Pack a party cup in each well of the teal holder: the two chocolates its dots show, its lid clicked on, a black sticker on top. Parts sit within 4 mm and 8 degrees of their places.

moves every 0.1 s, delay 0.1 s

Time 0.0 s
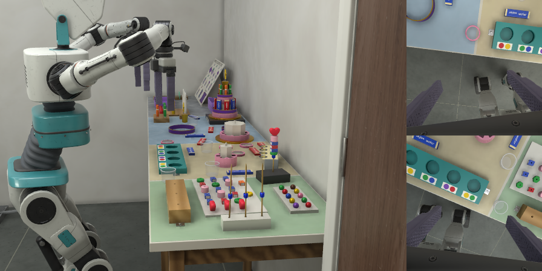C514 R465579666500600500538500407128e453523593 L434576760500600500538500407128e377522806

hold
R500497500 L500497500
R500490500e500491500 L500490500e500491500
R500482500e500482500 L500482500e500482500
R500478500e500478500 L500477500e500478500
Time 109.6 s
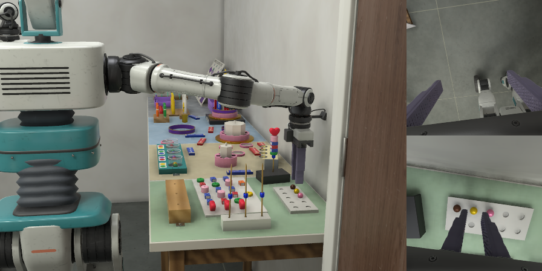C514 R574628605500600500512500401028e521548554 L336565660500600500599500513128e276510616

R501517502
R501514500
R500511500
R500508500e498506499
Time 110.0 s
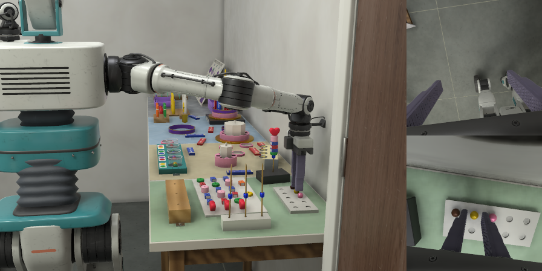C514 R574635605500600499512499401028e521549556 L336565660500600500599500513128e276510616

hold
hold
hold
R500500500500500500486
hold
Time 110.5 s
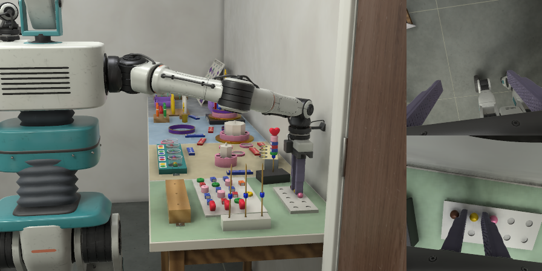C514 R574636606500600500512500401028e521550556 L336565660500600500599500513128e276510616

hold
hold
hold
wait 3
R500491500
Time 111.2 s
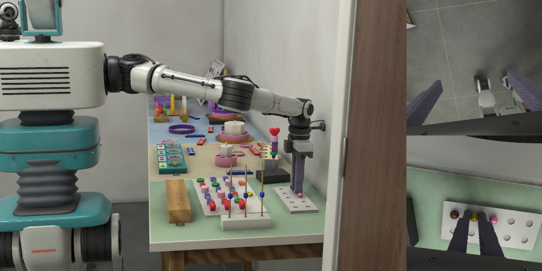C514 R574636606500600500512500401017e521550556 L336565660500600500599500513128e276510616

R499481501
R496473503
R491468506
R480469515e498492494
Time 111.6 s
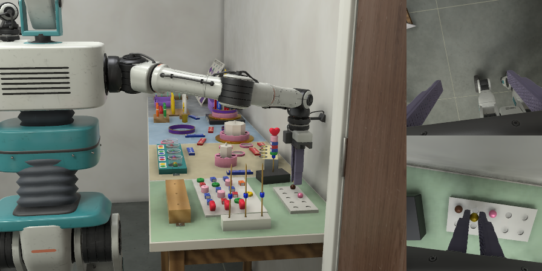C514 R572625607501600500512500401017e521546553 L336565660500600500599500513128e276510616

R470475524e499495497
R463485530e501498502
R460494532e503501507
R460499533
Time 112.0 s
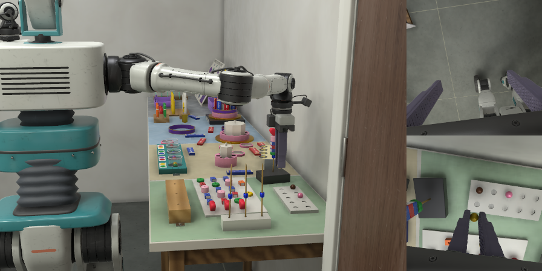C514 R559618617501600500512500401017e520545553 L336564660500600500599500513128e276510616

R460501533
R459501532
R459500532e507500519
R459500533e508501524
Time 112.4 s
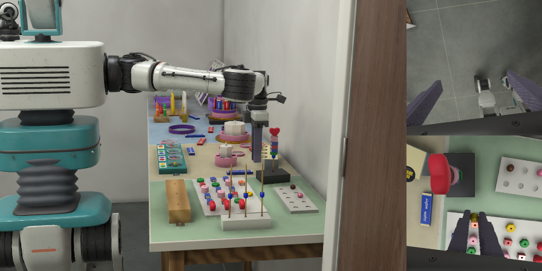C514 R542618631501600499512499401017e523544558 L336565660500600500599500513128e276510616

R459500533e508499527
R460500533e507499529
R460500533e506499533
R460500533
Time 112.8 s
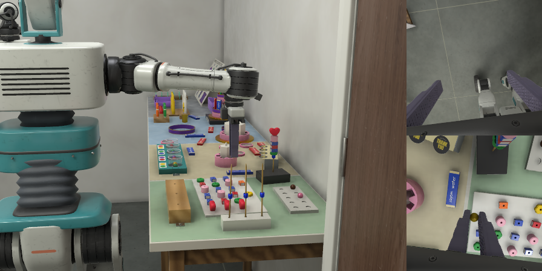C514 R524618646501600499512499401017e526544570 L336564660500600500599500513128e276510616

R459500532
R459500532
R459500533
R460500533
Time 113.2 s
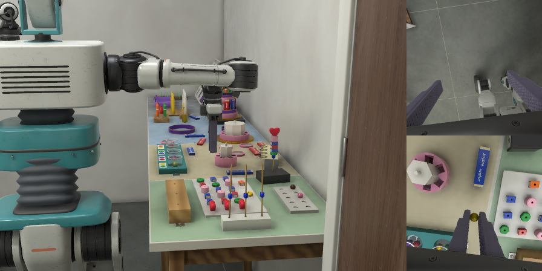C514 R504618662501600499512499401017e527541592 L336565660500600500599500513128e276510616

R460500533
R459500533
R459500532
R460501532
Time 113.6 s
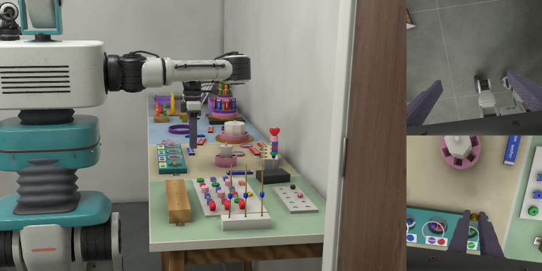C514 R488618674501600499512499401017e524539607 L336565660500600500599500513128e276510616

R462502530
R470504525
R479505517
R490504508
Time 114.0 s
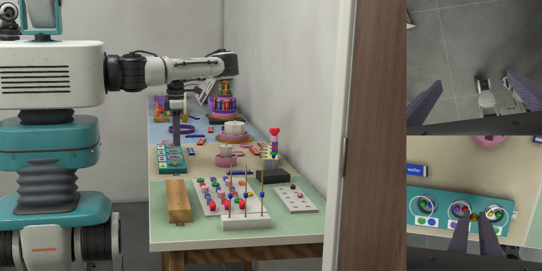C514 R473619686501600499512499401017e517539625 L336565660500600500599500513128e276510616

R497501503
hold
hold
R501500500500499500500
hold
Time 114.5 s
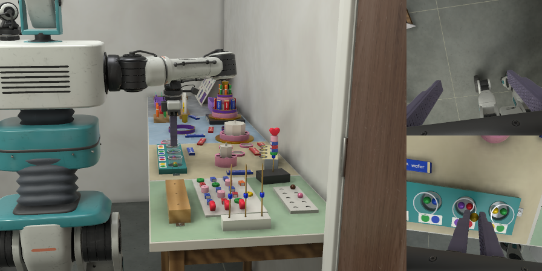C514 R472620688500600500512500401017e515539628 L336565660500600500599500513128e276510616

B504500500
B515500499
B529500499
B543500498
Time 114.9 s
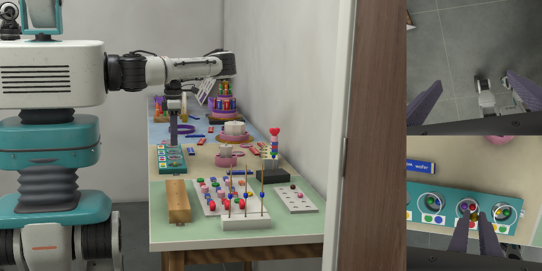C514 R472620691500600500512500401017e515539630 L336564663500600500599500513128e276510619

B552500498
B558500497
B558500497
B554500498
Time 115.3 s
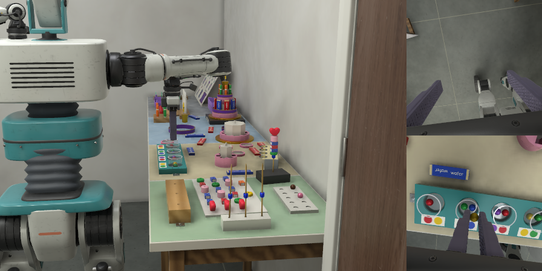C514 R469620714500600500512499401017e512539651 L333565687500600500599500513128e273510641

B545500498
B533500498
B518500499
hold
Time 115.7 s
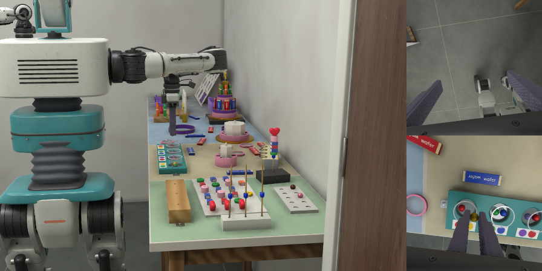C514 R468620732500600499511499401017e510539670 L332565706500600500599500512128e271510662

hold
hold
hold
hold
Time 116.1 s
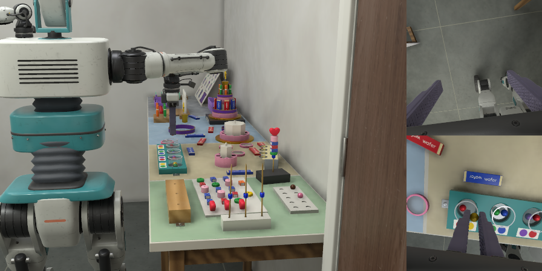C514 R468620731500600500511500401017e510539671 L332565705500600500599500512128e271510663

hold
hold
R499506501
R498512503
R498514503500499500500
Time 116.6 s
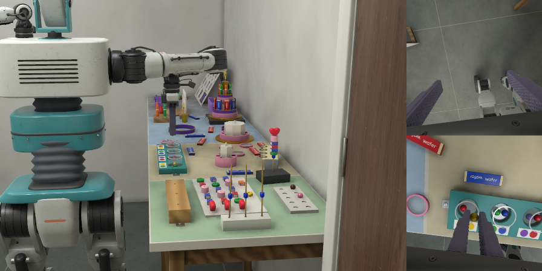C514 R468622732500600499511499401017e509540672 L332565706500600500599500512128e271510663

R498512503
R499507502
R500502500500500500511
hold
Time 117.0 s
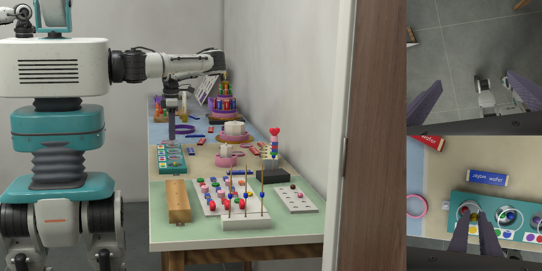C514 R467626733500600499512499401017e509541673 L332565706500600500599500512128e271510663

R500500500
hold
hold
hold
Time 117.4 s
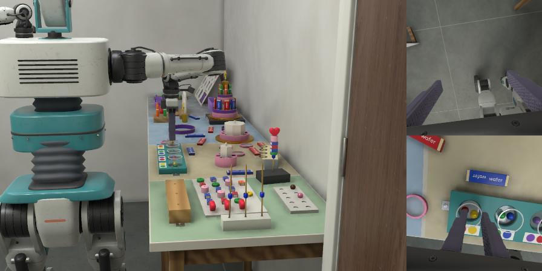C514 R467626733500600499512499401028e509541673 L332565706500600500599500512128e271510663

hold
hold
hold
hold
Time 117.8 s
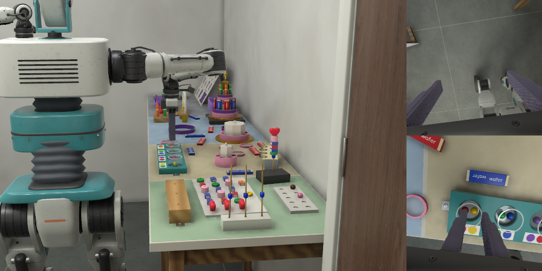C514 R467626733500600499512499401028e509541673 L332565706500600500599500512128e271510663

R500500499
hold
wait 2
R500496500
R501491500500500500524
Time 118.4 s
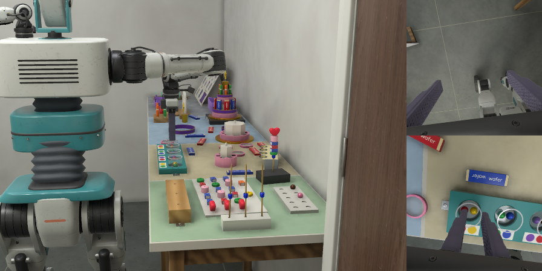C514 R467626732500600499512499401028e509541673 L332565706500600500599500512128e271510663

R508487502500499499500
R518486504501497497540
R533488508501494495540
R545492512501492494540
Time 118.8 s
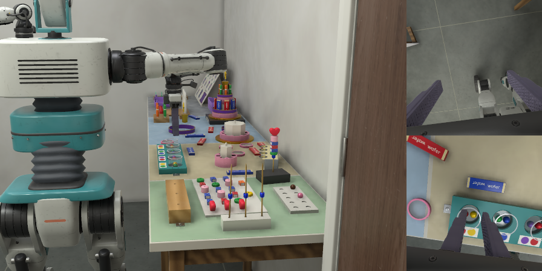C514 R473620734503600501515500401040e510539672 L332565706500600500599500512128e271510663

R550496513501491493525
R551499514502490492500
R551500514503490492500
R551500514503491493500
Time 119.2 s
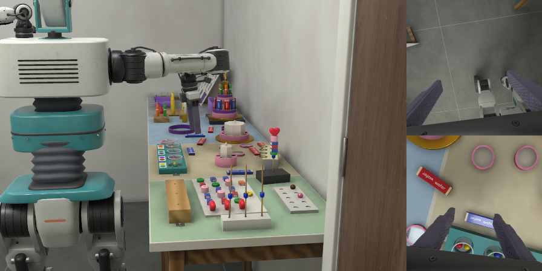C514 R494619740513599504529500404076e512539668 L332565706500600500599500512128e271510663

R551499514503491493500e503497495 Le500500500
R550499514503491492500
R550499514503491492500
R550500514504491493500
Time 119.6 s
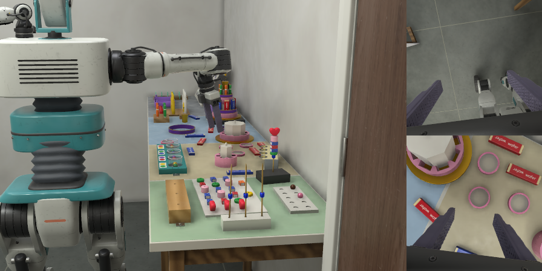C514 R519619747524597511543500410076e513539666 L332565706500600500599500512128e271510663

R550501515504490493500
R550503514504490493500
R546510513504491494500
R540517512504493494500
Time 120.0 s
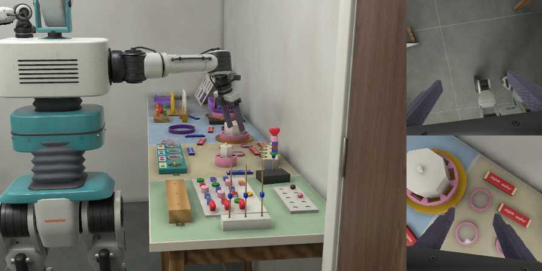C514 R538620752529594519555500416076e513540666 L332565706500600500599500512128e271510663

R526522509503495496500
R512522505502497498500
R504514502
hold
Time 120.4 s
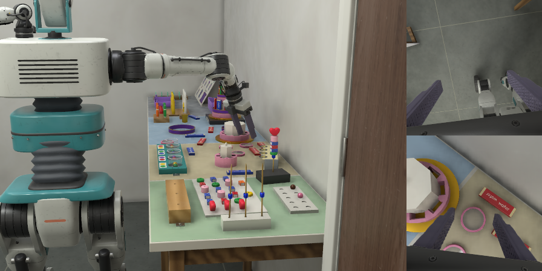C514 R548628755532591524560500420076e512544668 L332565706500600500599500512128e271510663

R499500500
hold
R500502500
R500510499
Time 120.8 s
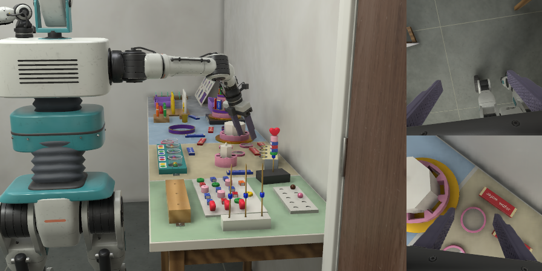C514 R548629755532591525560500420076e512544668 L332565706500600500599500512128e271510663

R499519499
R500518499
R500513499
R500508500
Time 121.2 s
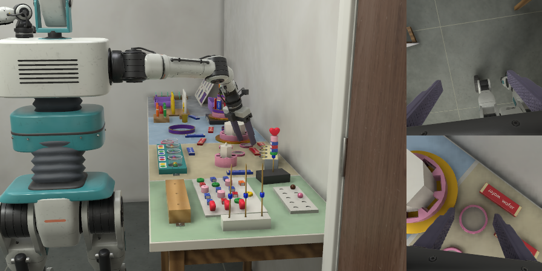C514 R548636755533591525560500420076e510547670 L332565706500600500599500512128e271510663

R499506500
hold
R500501500
R500500500500500500478
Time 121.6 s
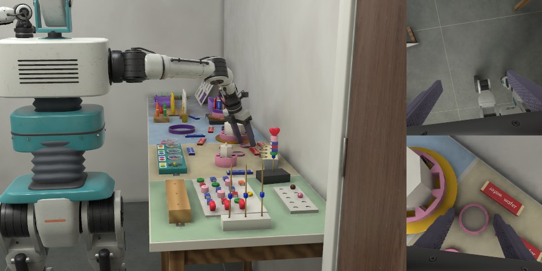C514 R548638755532591524560500420076e510547670 L332565706500600500599500512128e271510663

hold
hold
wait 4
R501500500500500500494
hold
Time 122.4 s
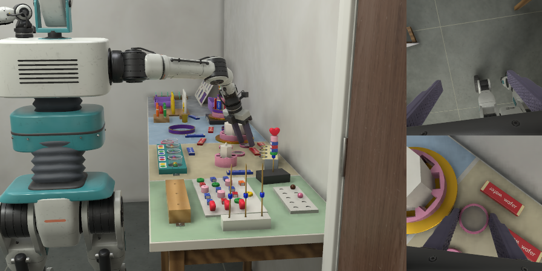C514 R548637755532591524560500420059e510547670 L332565706500600500599500512128e271510663

R500500500
hold
R500498500
R500488500
R499476500
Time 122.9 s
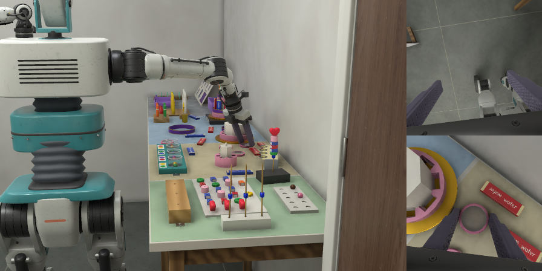C514 R548637755532591524560500420059e510547670 L332565706500600500599500512128e271510663

R494466497500501500500
R487462493500503500500e509483485 Le500500500
R475468487500505500500
R463477481499507500500
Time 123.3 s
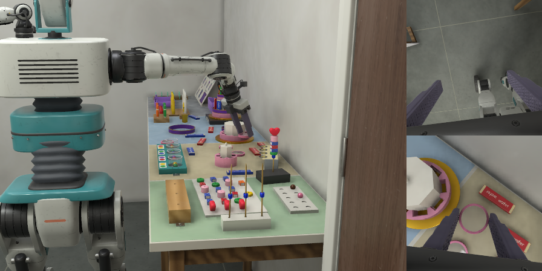C514 R545624753533591524558501419059e513542665 L332565706500600500599500512128e271510663

R456488477499509500500
R453496476499510500500
R453500476500509500500
R452502475499509501500
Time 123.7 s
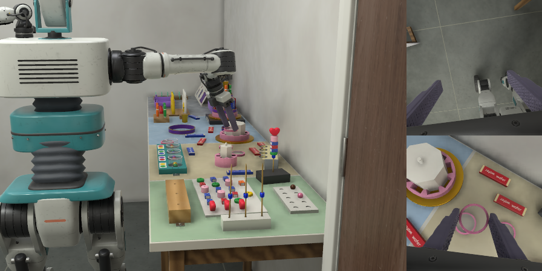C514 R527617744536591520548500412059e517539658 L332565706500600500599500512128e271510663

R452502475499510501500
R452502476499509501500
R451502475499509501500
R451502475499509501500e494498516
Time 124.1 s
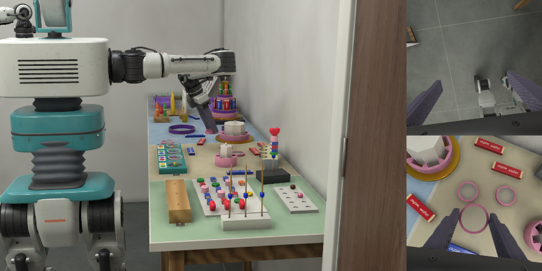C514 R507617734539591515536501407059e516540659 L332565706500600500599500512128e271510663

R452501475499509500500e492497520
R452502475499510500500e490499522
R453503476500510501500e487501525
R455505478500509501500e485501525
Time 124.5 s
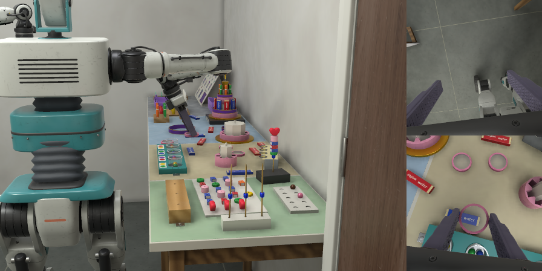C514 R486618723540591510522500403059e513539667 L332565706500600500599500512128e271510663

R465509482499506501500
R477512488499504500500
R489508494
R497503498
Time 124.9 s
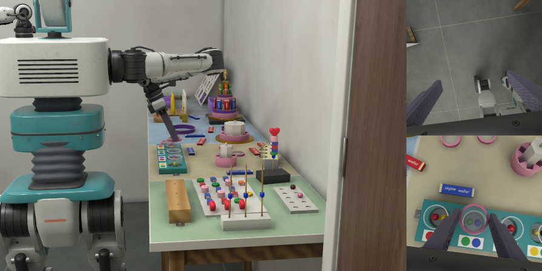C514 R470621715541591505512500401059e506541677 L332565706500600500599500512128e271510663

hold
hold
R500504500500500501500
R499508500
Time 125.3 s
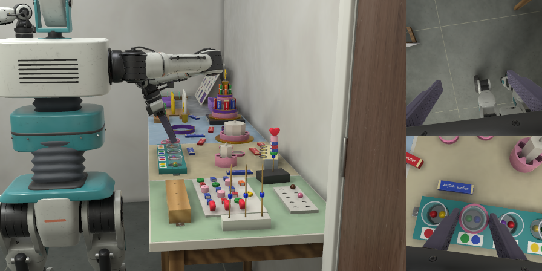C514 R470622714541591505512500401059e506541676 L332565706500600500599500512128e271510663

R500511499
R500511500
R501510500
R501509501
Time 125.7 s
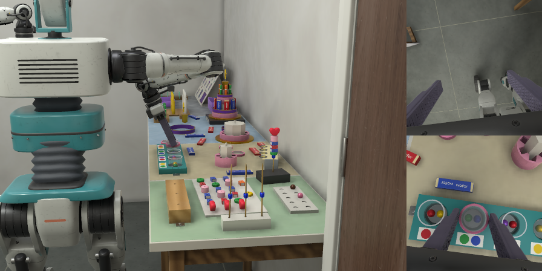C514 R470626714540591505512500401059e506543677 L332565706500600500599500512128e271510663

R501510500
R502512500
hold
hold
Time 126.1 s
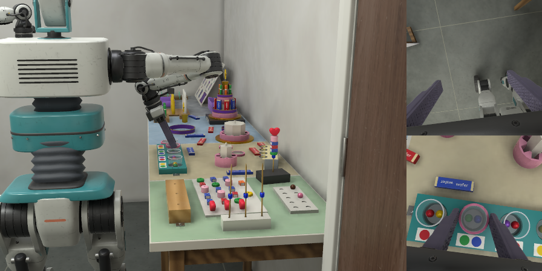C514 R470628714541591505512500401060e506543677 L331565706500600500599500512128e271509663

R500500500
R499495499
R499491500
R500490500
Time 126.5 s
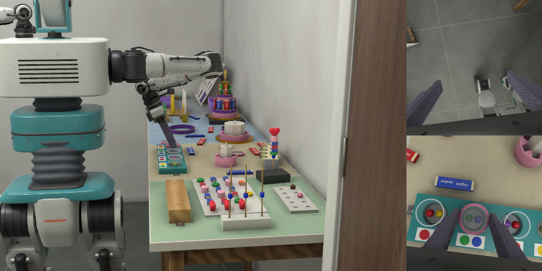C514 R470627714540592505512500401059e506543677 L332565706500600500599500512128e271510663

R500494500
hold
hold
hold
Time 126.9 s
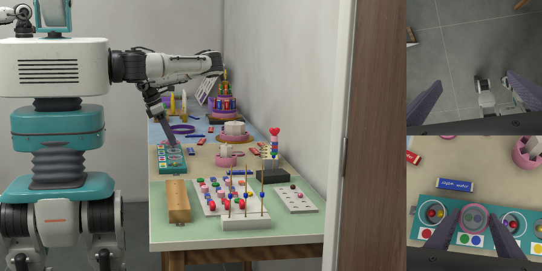C514 R470625714540592505512500401059e506542676 L332565706500600500599500512128e271510663

hold
hold
hold
R500503500
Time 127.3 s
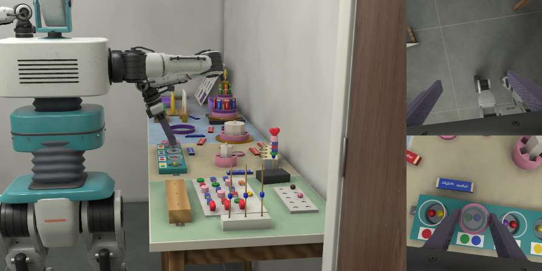C514 R470625714540592505512500401059e506542676 L332565706500600500599500512128e271510663

R500507500500500500511
hold
hold
hold
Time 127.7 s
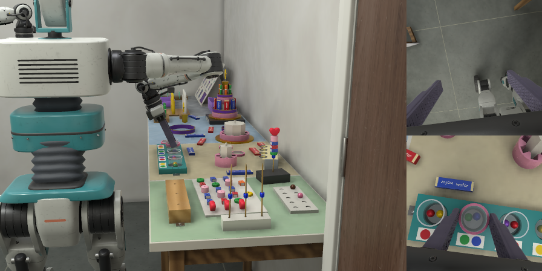C514 R470627714540591505512500401059e506543677 L332565706500600500599500512128e271510663

hold
hold
R499501500500500505500
R499502500499500510500
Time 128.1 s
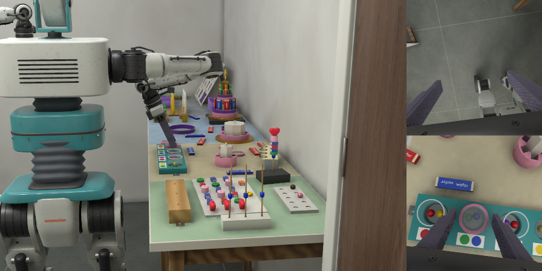C514 R470627714539592505512500401070e507543675 L332565706500600500599500512128e271510663

R500502499498501514500
R499502499498501517500
R498502500498500517500
R498502500498500516500
